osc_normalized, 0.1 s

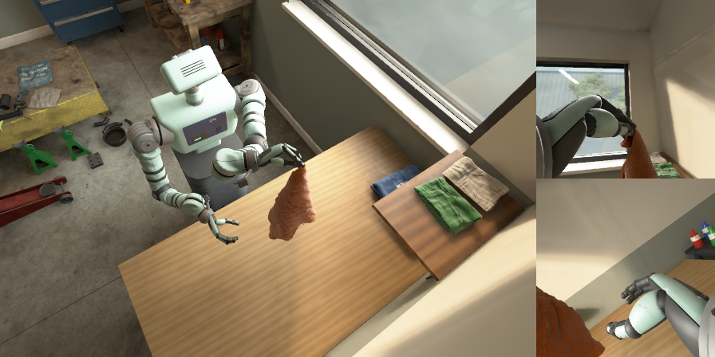R 513 -84 285, 52 84 -14, 85 -53 0, 43, tips 13 12 105, 18 67 105, 3 67 105. L 562 117 678, 68 63 -37, 29 -70 -65, 0, tips 13 -39 105, 18 -45 106, 2 -39 104. Base. Camera 864 -174 1342, -41 26 -88, 49 87 3

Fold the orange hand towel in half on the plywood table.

[0.000, 0.000, 0.000, 0.000, 0.000, 0.000, -0.06, 0.000, 0.000, 0.000, 0.000, 0.000, 0.000, 0.000, 0.000, 0.000, -0.005, 0.002, 0.007, 0.009, 0.040, -0.079, 1.00, 0.000, 0.000, 0.000, 0.000, 0.000, 0.000, 0.000, 0.000, 0.000, 0.000, 0.000, 0.000]
